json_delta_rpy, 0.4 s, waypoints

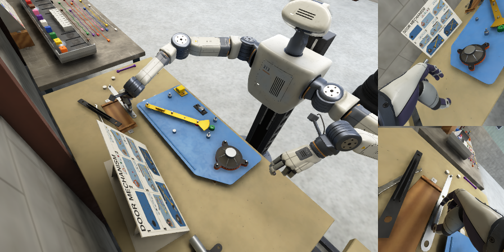R 676 -445 18, 0 0 -100, 0 -100 0, 37, tips 15 10 124, 15 80 125, 7 44 63, -10 41 57, -21 41 51. L 420 300 161, 0 0 -100, -91 42 0, 60, tips 15 -9 125, 24 -85 125, 6 -84 125, -10 -40 66, -22 -39 59. Base. Camera 944 347 826, -43 -47 -77, -78 62 6

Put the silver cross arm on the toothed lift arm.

{"right": {"position": {"x": -0.1, "y": 0.7, "z": 23.6}, "rotation": {"roll": 0.0, "pitch": 0.1, "yaw": 0.0}, "grip": 0.23, "thumb": {"thumb_x": 1.0, "thumb_y": 19.8, "thumb_z": -2.1}, "index": {"index_x": 1.9, "index_y": -19.6, "index_z": -2.9}, "middle": {"middle_x": 0.0, "middle_y": 1.0, "middle_z": -0.7}, "ring": {"ring_x": 0.1, "ring_y": 2.0, "ring_z": -0.8}, "little": {"little_x": 0.1, "little_y": 1.0, "little_z": -0.8}}, "left": {"position": {"x": 0.4, "y": -0.1, "z": -0.1}, "thumb": {"thumb_x": 0.0, "thumb_y": -0.1, "thumb_z": 0.0}, "index": {"index_x": 0.0, "index_y": 0.1, "index_z": 0.0}, "ring": {"ring_x": 0.0, "ring_y": 0.0, "ring_z": 0.1}, "little": {"little_x": 0.2, "little_y": 0.0, "little_z": 0.1}}, "base": {"forward": 0.0, "left": 0.3, "turn_left": 0.0}}
